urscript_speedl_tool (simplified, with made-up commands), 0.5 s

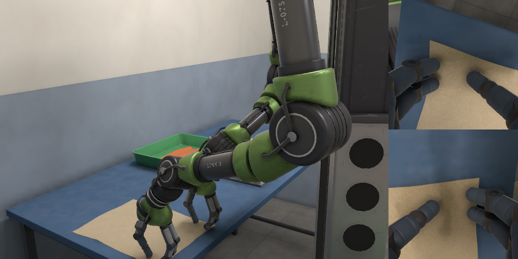R 5 535 991, 0 100 0, 81 0 -59, 28, tips 0 -23 146, 12 21 146, -12 22 146. L -110 534 827, 0 100 0, -91 0 41, 28, tips 0 23 145, 12 -22 147, -12 -22 147. Base. Camera 555, -1 26 97, 100 3 0

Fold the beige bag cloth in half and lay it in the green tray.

right: speedl(in_tool([0.000, -0.001, 0.007, 0.00, 0.00, 0.00]), a=5)
right: rq_move(198)
right: set_thumb([0.000, 0.000, 0.000])
right: set_index([0.000, 0.000, 0.000])
right: set_middle([0.000, 0.000, 0.000])
left: speedl(in_tool([0.000, 0.001, 0.008, 0.00, 0.00, 0.00]), a=5)
left: rq_move(198)
left: set_thumb([0.000, 0.000, 0.000])
left: set_index([0.000, 0.000, 0.000])
left: set_middle([0.000, 0.000, 0.000])
set_base([0.000, 0.000, 0.000])
